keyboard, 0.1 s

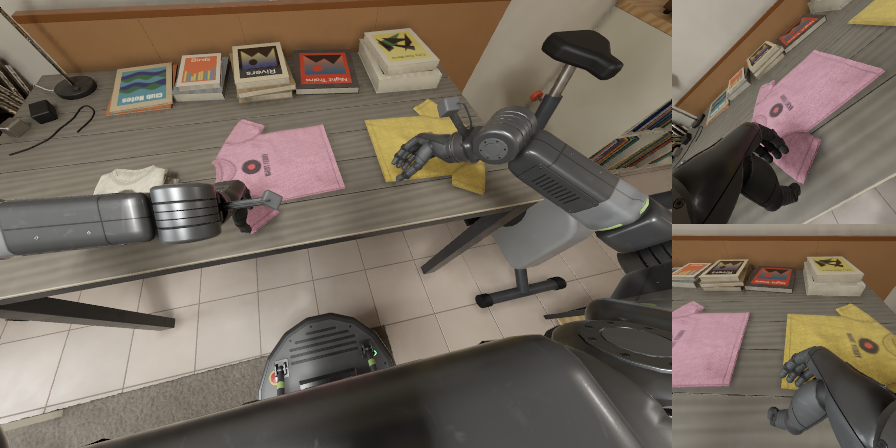R 172 421 384, -55 83 -12, 6 18 98, 45, tips 15 17 124, 21 77 126, 4 77 125, -12 77 122, -28 79 109. L -187 446 254, 0 100 0, 21 0 -98, 45, tips 15 -17 124, 21 -77 125, 4 -77 125, -12 -77 122, -28 -79 109. Base. Head -12 52. Camera 1249, 3 88 47, 100 -3 0

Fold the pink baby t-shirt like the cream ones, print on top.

R> a15 f1 q1 l2 L> x1
